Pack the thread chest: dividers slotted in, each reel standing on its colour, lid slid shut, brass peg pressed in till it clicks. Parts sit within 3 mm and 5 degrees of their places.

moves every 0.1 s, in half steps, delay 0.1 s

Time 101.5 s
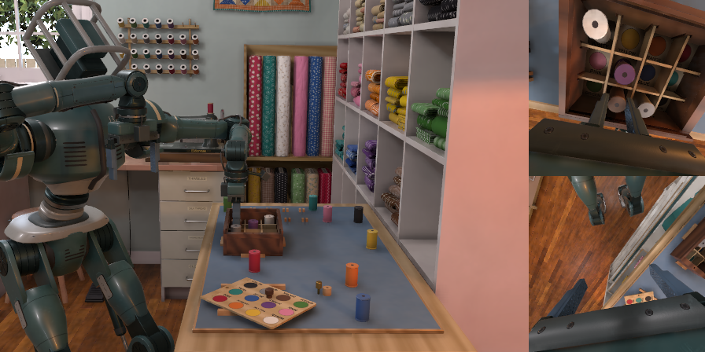C513 R424573588499600500566501575110e369528538 L482624651500600500501500400029e479564727

hold
hold
L500500500500500500510
L500500500500500500507
hold
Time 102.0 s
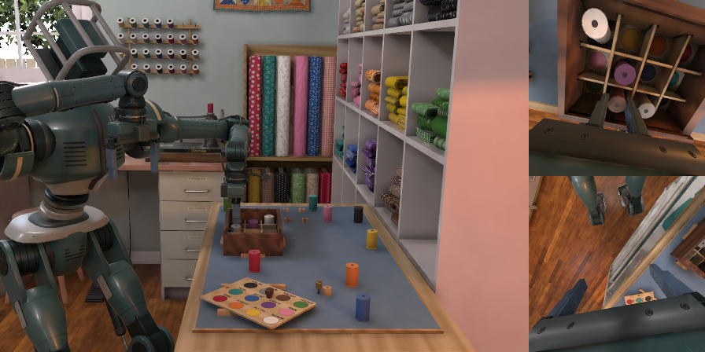C513 R424574588499600500566501575110e369528538 L482624651500600500501500400033e479564727

hold
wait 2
L501488498
L501472498
L501458498
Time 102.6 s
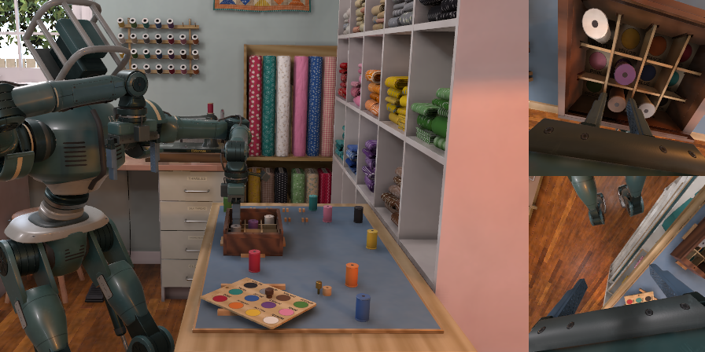C513 R424573588499600500566501575110e369528538 L482623651500600500501500400036e479564727

L500452504
L495452528503506503500
L490458556503514508500
L488470579504520510500
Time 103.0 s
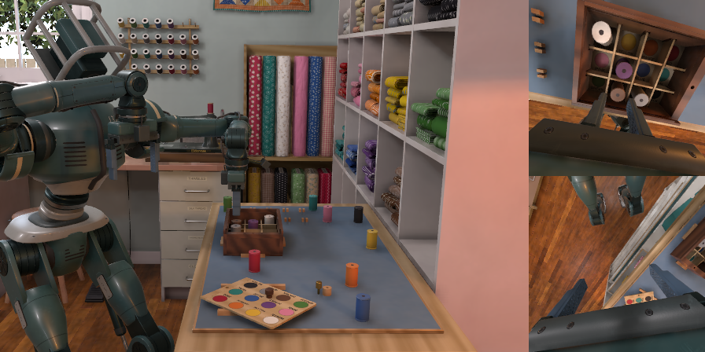C513 R424574588499600500566501575110e369528538 L482614653500600501499501400036e478562728

L486484594506522513500
L486492600507524514500
L485498602507524514500
L483502601506524513500
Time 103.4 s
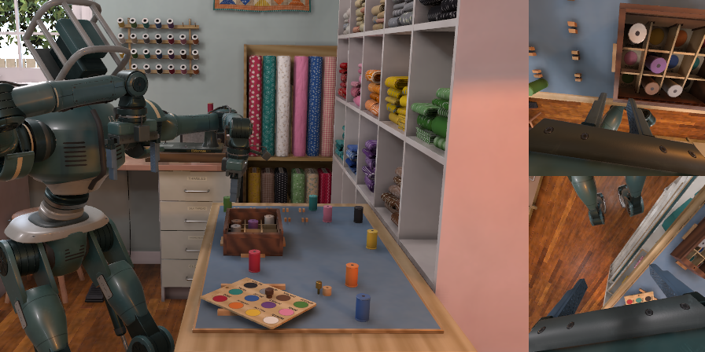C513 R424574588499600500566501575110e369528538 L479609672492599505483504402036e467558743

L485504602505524515500
L485506602505524515500e426490550
L485508602505524515500
L486510600503524514500
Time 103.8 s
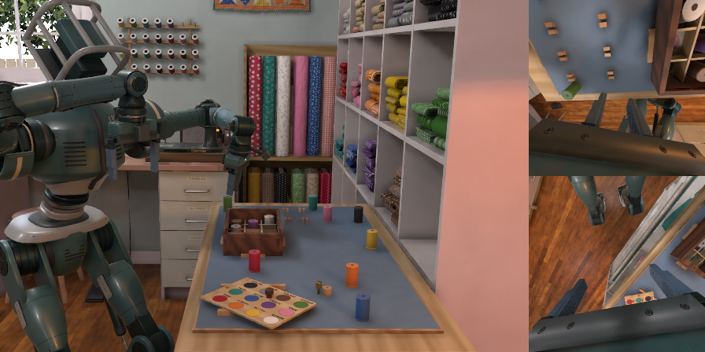C513 R424573588499600500566501575110e369528538 L476610693483598511466505406036e451554755

L486512600502524516500
L486512589503520514500
L489512575502518512500
L493514555501514509500e470496510
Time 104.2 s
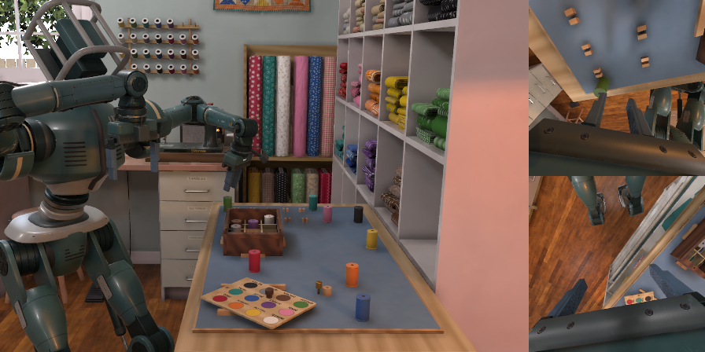C513 R424573588499600500566501575110e369528538 L474612714475595516451501413036e437551761

L497514535501508507500
L498508516501504503500
hold
L500500500
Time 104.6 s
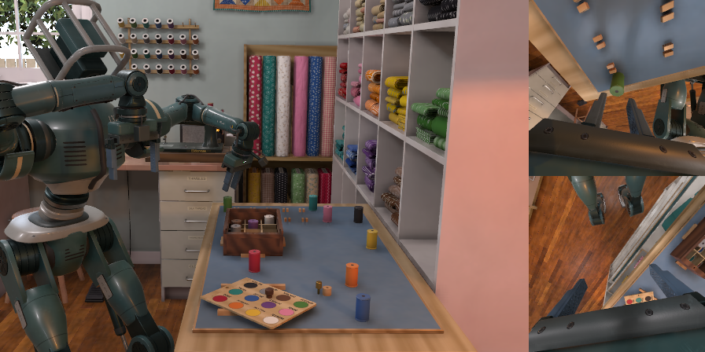C513 R424573588499600500566501575110e369528538 L473615722471594518444499417036e433550762

hold
hold
hold
L500510500500500500508
L500520500
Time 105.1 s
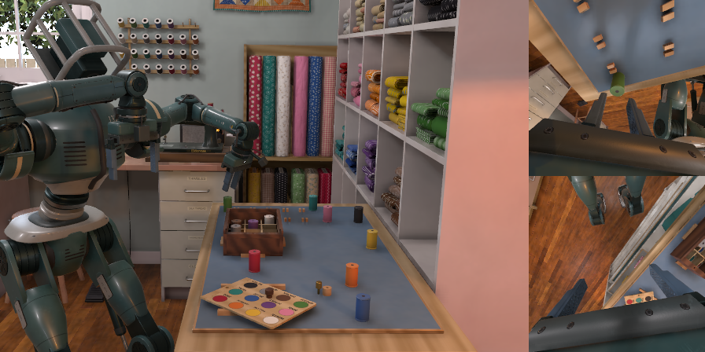C513 R424573588499600500566501575110e369528538 L473615723471594518444499417037e433550762

L500526500
L500530500
L500528500
L500524500
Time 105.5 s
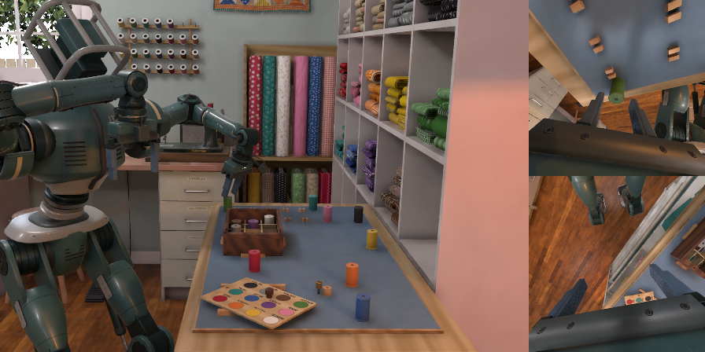C513 R424573588499600500566501575110e369528538 L473621722471594518444499417044e434550762

L500520500
L500516500
hold
hold
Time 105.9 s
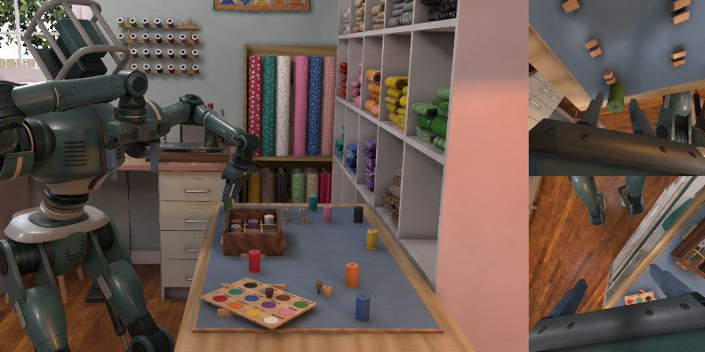C513 R424573588499600500566501575110e369528538 L473625722471594518444499417044e435550762

hold
L500500500500500500460
L500500500500500500460
L500500500500500500460
L500500500500500500465
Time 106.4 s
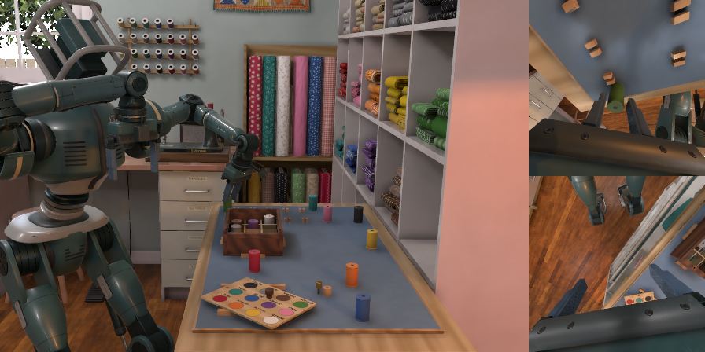C513 R424573588499600500566501575110e369528538 L473625722471594518444499417031e436550761

hold
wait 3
L500478500
L500456496e490504503
L502438479500502500500e497508503
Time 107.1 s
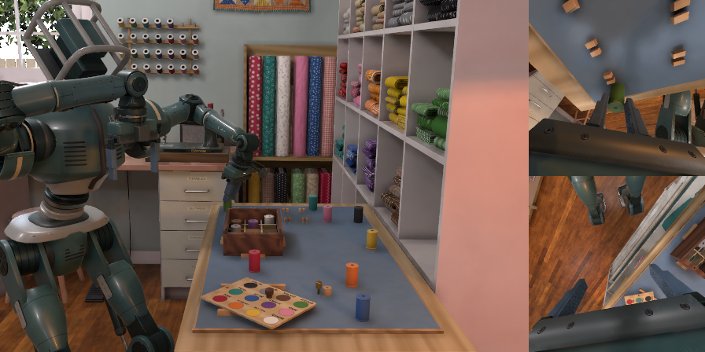C513 R424574588499600500566501575110e369528538 L473623722471594518444499417028e435550762

L507430462500504500500e520498493
L513436434500506500500e550498483
L515450413500508500500e577510469
L519464400500508500500
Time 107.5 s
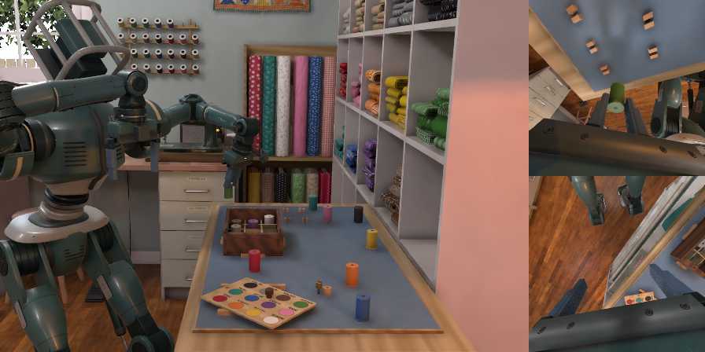C513 R424573588499600500566501575110e369528538 L474610715472594519442500418028e439550760

L519474398499508502500
L520480396499510502500
L519484393500510500500
L518490395500510500500
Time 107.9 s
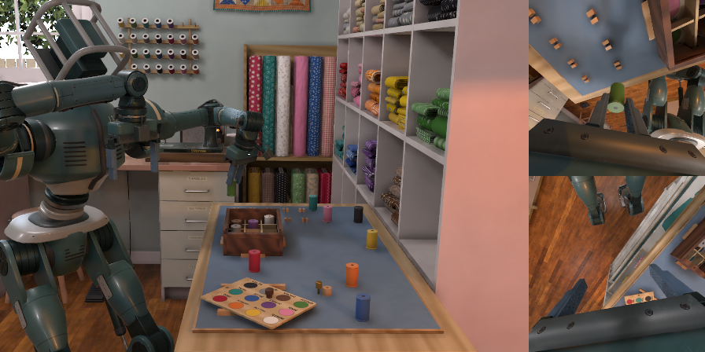C513 R424573588499600500566501575110e369528538 L478603693473594521437499423028e459555749

L519494398500508500500
L519498404500508500500e568514417
L516502418500508500500e551506428
L511506440e532508446
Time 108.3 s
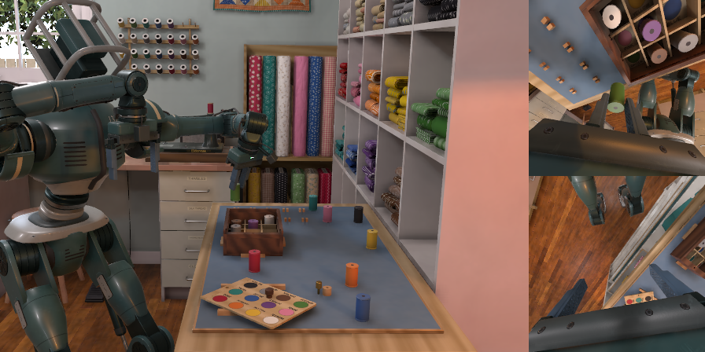C513 R424573588499600500566501575110e369528538 L481601672475594524432500427028e476560731

L507510462498504499500
L503508482
hold
hold
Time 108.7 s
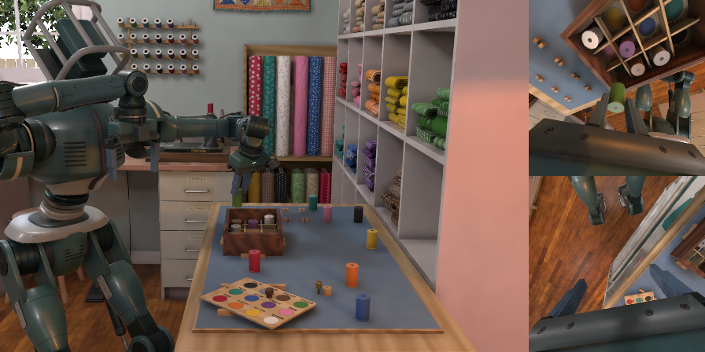C513 R424573588499600500566501575110e369528538 L483603662476594524429500429028e481562723

hold
hold
L499516502
L499532502
L499546502
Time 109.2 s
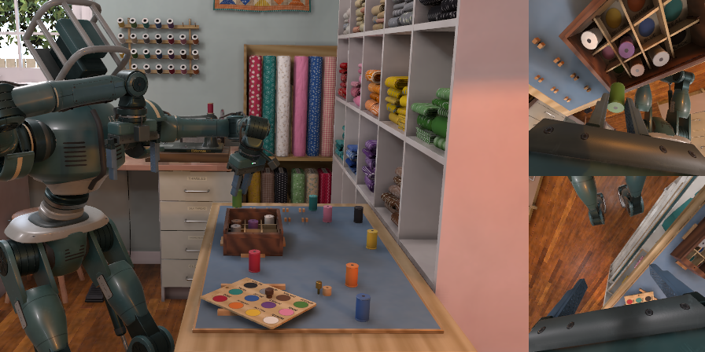C513 R424573588499600500566501575110e369528538 L483604662476594524429500429028e481562723

L502552501
L502554501
L500550500
L500544500
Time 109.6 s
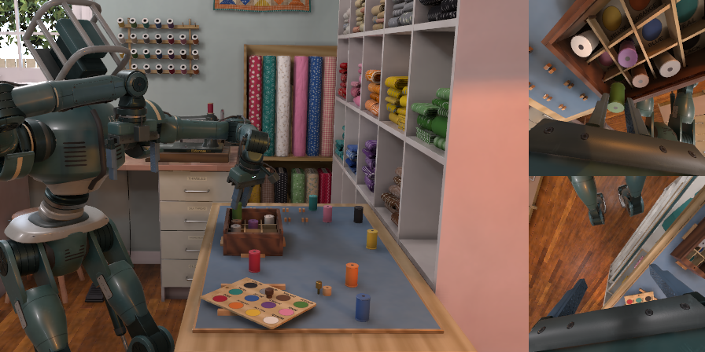C513 R424573588499600500566501575110e369528538 L483614662476594524429500429028e480565723

L500534500
L501522498
L500514500
L500510500
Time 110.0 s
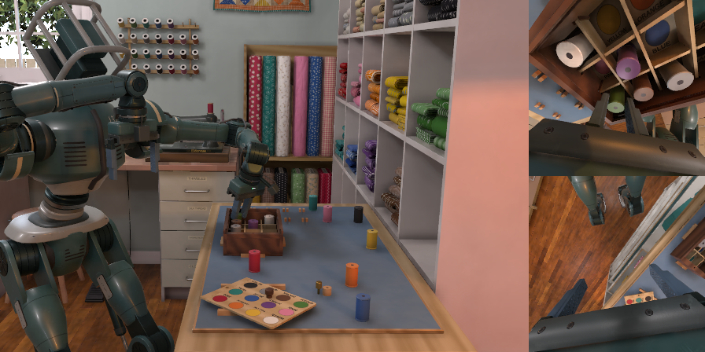C513 R424573588499600500566501575110e369528538 L483622662476594524429499429028e480567723

hold
L500502500
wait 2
L500502500500500500510
L500502500500500500505
